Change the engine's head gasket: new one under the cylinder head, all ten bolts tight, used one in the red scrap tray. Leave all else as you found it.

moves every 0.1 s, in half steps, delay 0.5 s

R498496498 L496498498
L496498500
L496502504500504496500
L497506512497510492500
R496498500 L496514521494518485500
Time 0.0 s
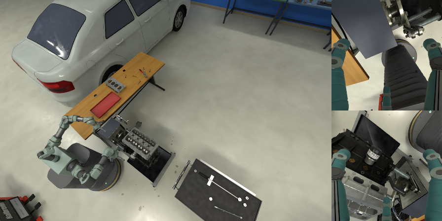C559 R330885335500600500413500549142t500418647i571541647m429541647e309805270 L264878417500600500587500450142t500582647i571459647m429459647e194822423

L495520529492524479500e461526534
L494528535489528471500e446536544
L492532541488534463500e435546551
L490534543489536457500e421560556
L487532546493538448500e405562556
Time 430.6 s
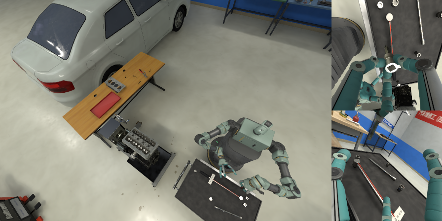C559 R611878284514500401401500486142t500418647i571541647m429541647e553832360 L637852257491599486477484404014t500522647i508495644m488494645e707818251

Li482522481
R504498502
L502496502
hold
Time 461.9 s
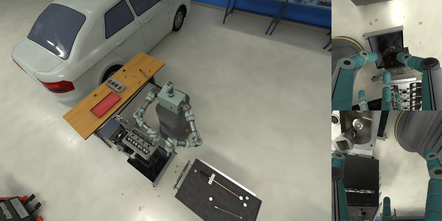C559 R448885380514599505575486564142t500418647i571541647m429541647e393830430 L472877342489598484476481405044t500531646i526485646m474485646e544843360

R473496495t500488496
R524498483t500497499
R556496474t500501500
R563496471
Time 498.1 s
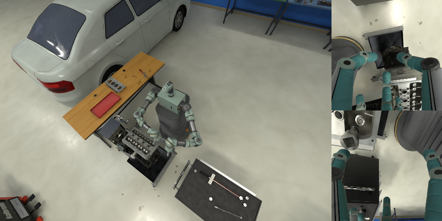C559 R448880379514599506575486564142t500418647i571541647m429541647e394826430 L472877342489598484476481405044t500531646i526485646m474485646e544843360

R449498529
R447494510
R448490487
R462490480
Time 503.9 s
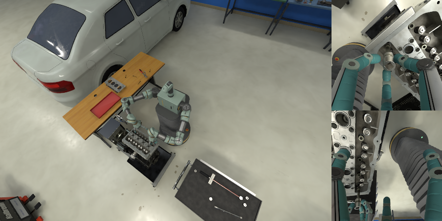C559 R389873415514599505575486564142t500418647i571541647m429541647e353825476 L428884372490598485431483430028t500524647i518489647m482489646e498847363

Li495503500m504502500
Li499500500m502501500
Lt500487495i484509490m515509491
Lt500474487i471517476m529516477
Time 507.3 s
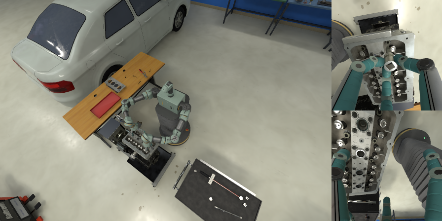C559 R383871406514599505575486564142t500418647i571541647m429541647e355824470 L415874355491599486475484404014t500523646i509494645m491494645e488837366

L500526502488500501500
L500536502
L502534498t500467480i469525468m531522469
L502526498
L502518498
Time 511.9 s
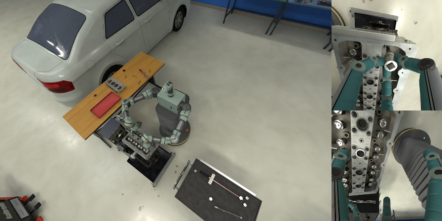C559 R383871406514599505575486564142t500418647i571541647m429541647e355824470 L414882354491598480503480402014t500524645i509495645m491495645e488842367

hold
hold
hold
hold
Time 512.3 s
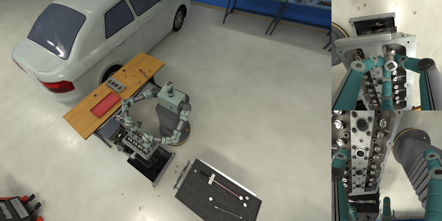C559 R383871406514599505575486564142t500418647i571541647m429541647e355824470 L415880355490597480477478405014t500524645i510495645m491495645e488843367

hold
hold
L504496502
Lt500466478i472526471m527523474
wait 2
L504504502500502504500
L504512500501502506500
L504516500503502506500
L504514498i473526472m526522475
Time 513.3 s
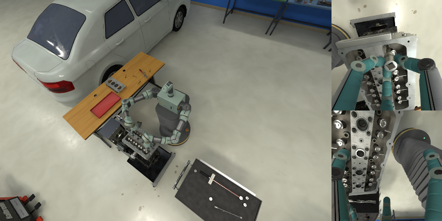C559 R383871406514599505575486564142t500418647i571541647m429541647e355824470 L415880355490598480476479405014t500524645i510495645m491495645e488843367

L502510500
L502508500
L500502502500494502500
L498502502500488502500
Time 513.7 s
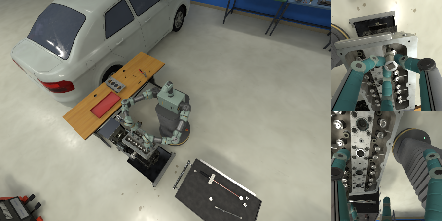C559 R383871406514599505575486564142t500418647i571541647m429541647e355824470 L415881355488597481476479405014t500524645i510495645m491495645e489845366

L498500502500484502500
L500498500500484502500
L502496500500484504500
L504496500502482504500
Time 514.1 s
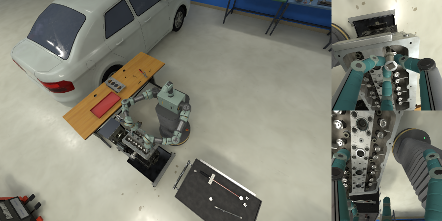C559 R383871406514599505575486564142t500418647i571541647m429541647e355824470 L415884354488598482476479405014t500524645i510495645m491495645e490847367

L504496502502482504500
L504496504502482502500
L505496506500482502500
L503496506500482504500t500465478m525523476
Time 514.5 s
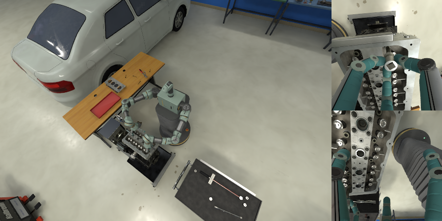C559 R383871406514599505575486564142t500418647i571541647m429541647e355824470 L415884354488597481484479403014t500524645i510495645m491495645e489847367

L500496504502484504500
L498496502502484504500
L496496500502484502500
L498496498500482502500
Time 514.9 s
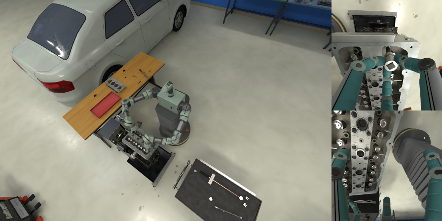C559 R383871406514599505575486564142t500418647i571541647m429541647e355824470 L415884354488598481495480402014t500524645i510495645m491495645e490846367

L502494498502482502500
L506494497502482504500
L506496499502482504500
L506498501500482504500
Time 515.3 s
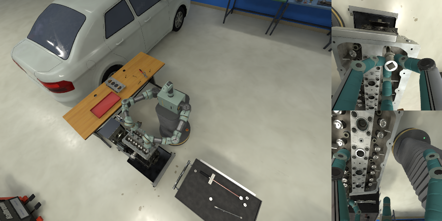C559 R383871406514599505575486564142t500418647i571541647m429541647e355824470 L414884354489598481506482402014t500524645i510496645m491495645e489845367

L505498506500484502500
L503498506500484502500
L499496506502484502500
L496496504502482504500
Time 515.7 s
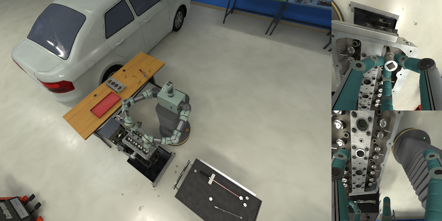C559 R383871406514599505575486564142t500418647i571541647m429541647e355824470 L414884354489598481516483403014t500524645i510495645m491495645e489844367

L498496500502478504500
L500500498502474504500
L502502496502468504500t500465477i474526473m524523476e490504505
L502502498503466506500
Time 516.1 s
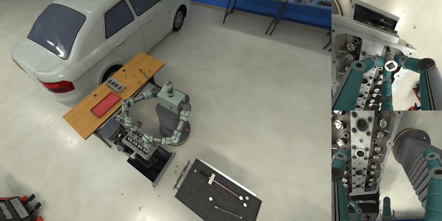C559 R383871406514599505575486564142t500418647i571541647m429541647e355824470 L414884354490598481526484405014t500524645i510496645m491495645e489844366

L502500500502474504500
hold
hold
hold
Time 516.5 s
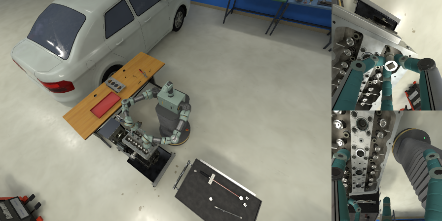C559 R383871406514599505575486564142t500418647i571541647m429541647e355824470 L414885354491598481539486409014t500524645i510496645m491496645e488843367

L502498502t500472485i476518481m520515484
Lt500490496i492508495m507507496
Lt500501500i501500500m499500500
Lt500502500i502500500m498500500
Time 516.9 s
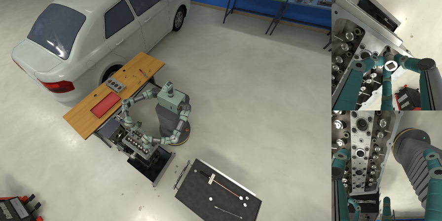C559 R383871406514599505575486564142t500418647i571541647m429541647e355824470 L413885354492598481551488415014t500524645i510495645m491495645e488843367

Lt500502500i503499500m497499500
Lt500503500i503499500m496499500
Lt500509500i515491500m485491500
Li513491500m486491501
Lt500503500
Lt500497501i504497501
Lt500495501
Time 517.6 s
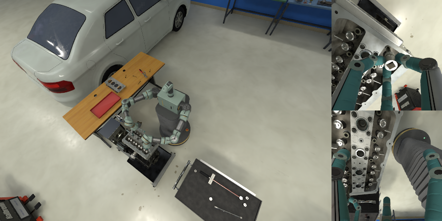C559 R383871406514599505575486564142t500418647i571541647m429541647e355824470 L413885354492598481551488415020t500527646i512494646m489494645e487843367

hold
L504492502t500498500
L507468507
R508498497 L513444509500502500500
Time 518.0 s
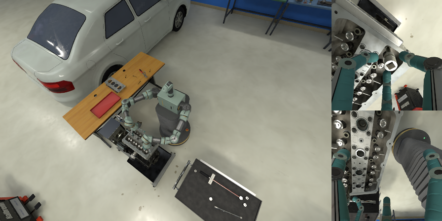C559 R383871406514599505575486564142t500418647i571541647m429541647e356824470 L413885354492598481551488415046t500535646i525486646m475486646e487843367

R532504477 L537444492498516500500
R561510451 L565464469498528496500
R583518431 L587482449495538494500
R592520422 L594488442495542494500
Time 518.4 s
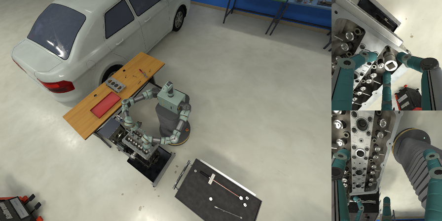C559 R383871406514599505575486564142t500418647i571541647m429541647e355824470 L413885354492598481551488415044t500530647i526485647m474485646e487843367

R590520422 L592488442495544494500e576524480
R589518424 L591488444497544492500e571524485
R587516427 L589486446495542492500e571524489
R587518429 L591488446495542492500e569522491
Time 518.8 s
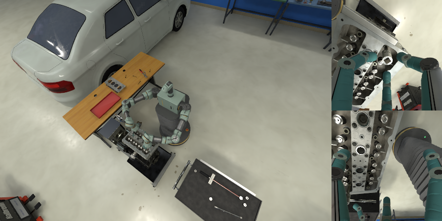C559 R387872403514599505575486564142t500418647i571541647m429541647e358824466 L418877353491598481545487412044t500530647i526485647m474485646e492838364

R585518429 L591488444495542494500
R583518429 L591488444495542492500
R568520443 L591488444495542492500
R550518459 L585488449495540492500
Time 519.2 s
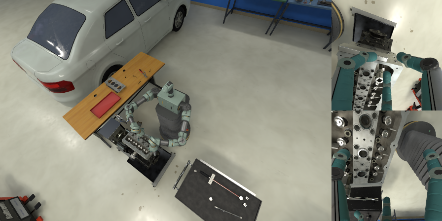C559 R402875389514599506575486564142t500418647i571541647m429541647e368826451 L434876342489598481520483403044t500530647i526485647m474485646e507841360

R519510472 L559490466498528496500
R501500476
R509496475 L504496500
R536496474
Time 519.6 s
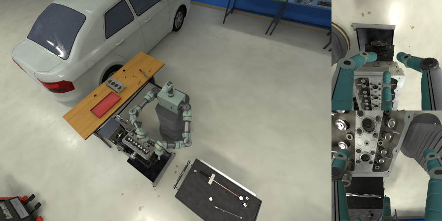C559 R417879376514599506575486564142t500418647i571541647m429541647e382828438 L449874332488597481495481402044t500530647i526485647m474485646e520844359

R555498472
R561498471 L502496504498500500500
R566498481t500503501
R564500493t500509504
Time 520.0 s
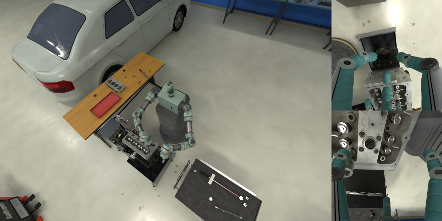C559 R423882369514599506575486564142t500418647i571541647m429541647e390830432 L461873325487598482476479405044t500530647i526485647m474485646e528845358

R524498514t500510504
R474496525t500503501
R441494534t500499500
R437496535
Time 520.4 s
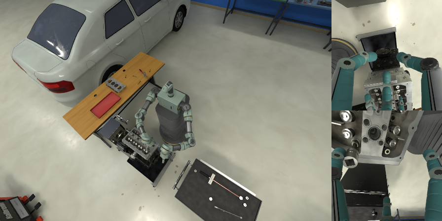C559 R430882363513599505576486563142t500410643i571541647m429541647e402829426 L460873325487597482476479405044t500530647i526485647m474485646e528845358

R432496527
R431496515t500489496
R465498496t500483494
R518500480t500487494
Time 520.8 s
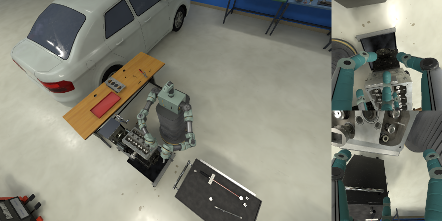C559 R435882363513599505575486564142t500420647i571541647m429541647e401830426 L462873325487597481476479405044t500530647i526485647m474485646e528845358

R557500472t500498499
R564496473t500503501 L506496501500500500500
R563494483
R558498496t500509504 L501494506
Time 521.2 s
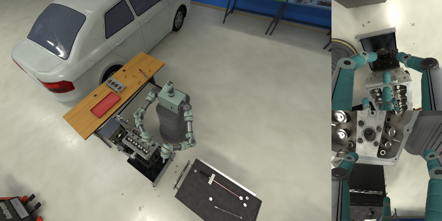C559 R426881368514599505575486565142t500426650i571541647m429541647e392830431 L461873325487597481476478405044t500530647i526485647m474485646e528845359

R517498512t500509504
R474498523t500502501
R443496532t500499500
R439496535t500498499
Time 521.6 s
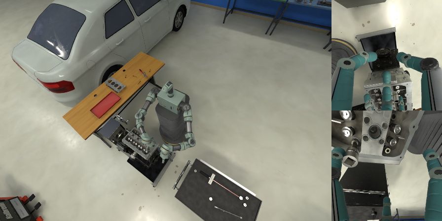C559 R429882363514599505576486564142t500410643i571541647m429541647e399830427 L460873324487597481476479405044t500530647i526485647m474485646e528845358

R435496529
R432496519t500490496
R462498498t500483494
R514500480t500483494
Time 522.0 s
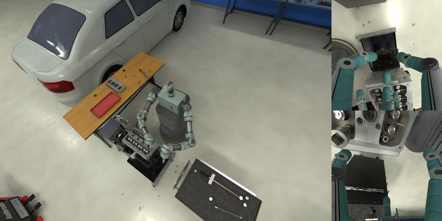C559 R435882363514599505575486564142t500420648i571541647m429541647e401830426 L461873325487597481476479405044t500530647i526485647m474485646e528845358

R555500470t500497499
R565496471t500502501
R564494481t500506503
R560498496t500510504
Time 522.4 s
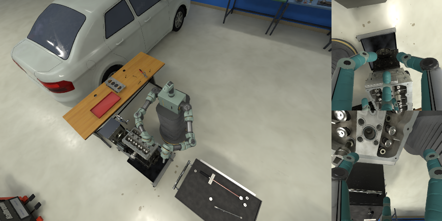C559 R426881368514599505575486565141t500429650i571541647m429541647e392830431 L462873325487597481476479405044t500530647i526485647m474485646e528845358

R518498514t500510504
R470498525t500502501
R441496532t500499500
R439496535t500498499
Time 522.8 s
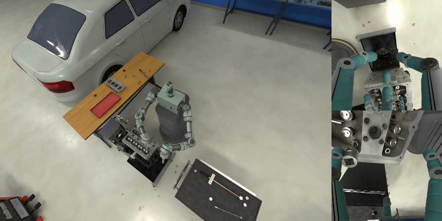C559 R429882363514599505576486564142t500410643i571541647m429541647e399830427 L460873324488597482475479405044t500530647i526485647m474485646e528845358

R434496527t500495498e454498525
R427496518t500488496e466492518
R440496506t500482494e483494510
Rt500485494
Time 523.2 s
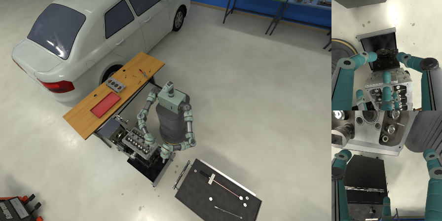C559 R434881364514599505575486564142t500420648i571541647m429541647e399830427 L461873325487597481476479405044t500530647i526485647m474485646e528845358

Rt500498499
Rt500503501
hold
hold
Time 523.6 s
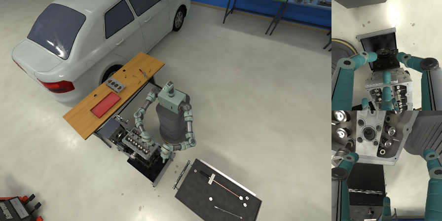C559 R426881368514599505575486565142t500427650i571541647m429541647e392830431 L461873325487597481476479405044t500530647i526485647m474485646e528845358

R496498504
L494496505
L494496505
L494496505
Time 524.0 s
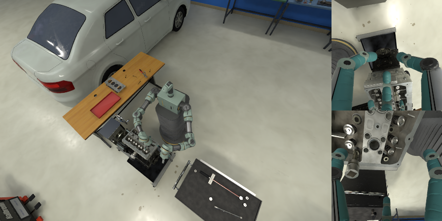C559 R422881367514599505575486564142t500416646i571541647m429541647e391829431 L461873325487597482476479405044t500530647i526485647m474485646e528845358

hold
hold
hold
hold
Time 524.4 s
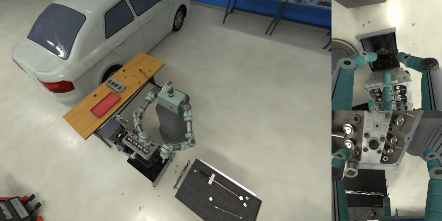C559 R422881368514599505575486564142t500417646i571541647m429541647e391829431 L461873325487597481476479405044t500530647i526485647m474485646e528845358

R522500496
R543502487 L500496504
R560502478
R558500476
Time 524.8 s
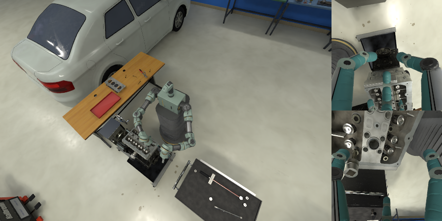C559 R422881368514599505575486564142t500417646i571541647m429541647e391829431 L460873325487597481476479405044t500530647i526485647m474485646e528845358

R564498481
R564500493t500509504
R527500511t500512506
R479496526t500507503
R443494534t500501500
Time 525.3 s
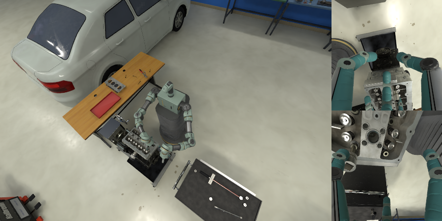C559 R427881365513599505576487563142t500413644i571541647m429541647e398829428 L460873325487597481476479405044t500530647i526485647m474485646e528845358

R437496537t500498499
R430496527
R431496513t500487496
R469496493t500484494
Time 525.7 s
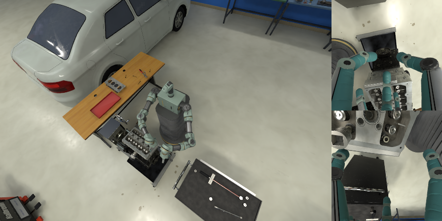C559 R436882363513599505575486564142t500419647i571541647m429541647e400830427 L461873325487597481476479405044t500530647i526485647m474485646e528845358

R524498481t500494498
R558498474t500501500
R564496473
R562496481
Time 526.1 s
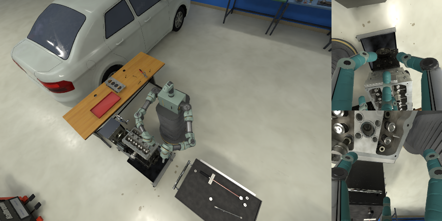C559 R426881369514599505575486565142t500426650i571541647m429541647e391830431 L461873325487597481476479405044t500530647i526485647m474485646e527845358

R560498496t500509504
R522500514t500511505
R474498525t500505502
R443496532t500500499
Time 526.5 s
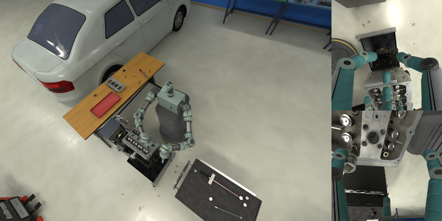C559 R427881365514599505575486564142t500414645i571541647m429541647e396830429 L460873325488597482476479405044t500530647i526485647m474485646e528845358

R439496535t500498499
R432496527
R431496515t500487496
R467498495t500483495
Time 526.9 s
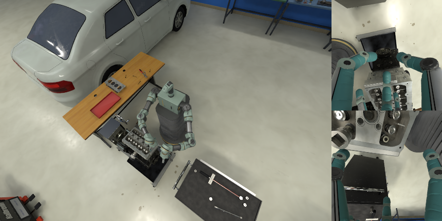C559 R436881363514599505575486564142t500420647i571541647m429541647e400830427 L461873325487597481476479405044t500530647i526485647m474485646e528844358

R520498482t500492497
R556498474t500501500
R564496473
R564496481t500505502
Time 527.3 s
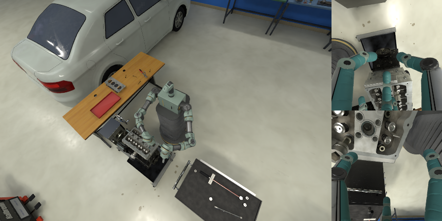C559 R429881368514599505574486566140t500431650i571541647m429541647e393830430 L461873325487597481476479405044t500530647i526485647m474485646e528844358

R562500494t500510505
R523500512t500513506
R475498527t500505502
R443496534t500500499
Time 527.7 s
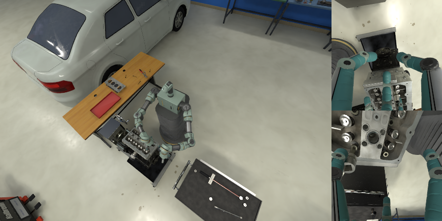C559 R428881365514599505576486564142t500412644i571541647m429541647e398830428 L460873325488597482476479405044t500530647i526485647m474485646e528845358

R437496537t500498499e446500524
R430496527t500493498e456496521
R431496513t500486496
R469496493t500483494
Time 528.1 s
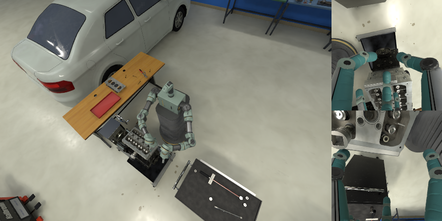C559 R437881363514599505575486564142t500419647i571541647m429541647e403830426 L461873325487597481476479405044t500530647i526485647m474485646e528845358

R522498482t500494497
R558496474t500501500
R564496473
R562496481t500505502
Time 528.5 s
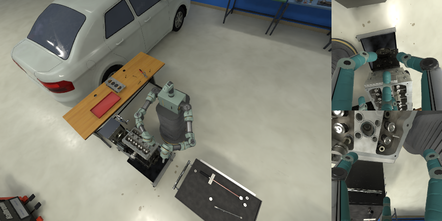C559 R429881368514599505574486565140t500430650i571541647m429541647e393830430 L461873325487597481476479405044t500530647i526485647m474485646e528845358

R560500496t500510505
R522500514t500512505
R474498525t500505502
R443496534t500499500
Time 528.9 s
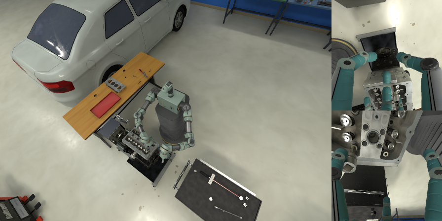C559 R427881365514599505575486564142t500414645i571541647m429541647e395829429 L460873325488597481475479405044t500530647i526485647m474485646e527845358

R439496535
R432496527t500493498
R431496513t500488495
R469496495t500485494
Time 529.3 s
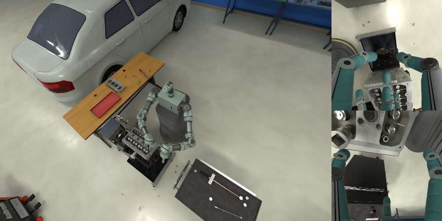C559 R437881363514599505575486564142t500419647i571541647m429541647e402829426 L461873325487597481476479405044t500530647i526485647m474485646e528845358

R522498482t500494497
R558498474t500501500
R564496473
R563498483t500505502
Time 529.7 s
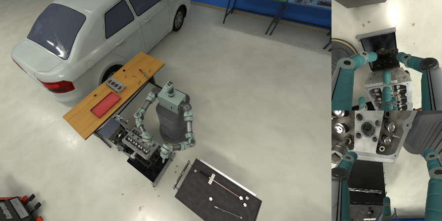C559 R427880368514599505575486565142t500426650i571541647m429541647e391830431 L461873325487597481476479405044t500530647i526485647m474485646e527845358

R560500496t500509504
R521500512t500512506
R476498525t500505503
R445496534t500501500
